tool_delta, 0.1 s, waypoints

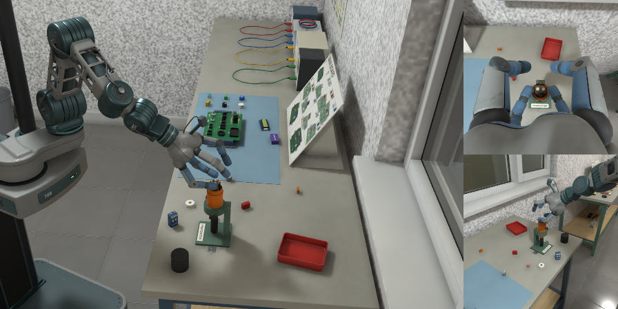R -5 832 1153, 78 63 -5, -48 54 -69, 56, tips 0 -38 158, 38 0 157, 0 37 157, -37 0 158. Camera 1059, 2 56 83, 100 -4 0

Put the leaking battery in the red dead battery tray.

R492508509502502501499t500501500i499500500m500500500r500500500
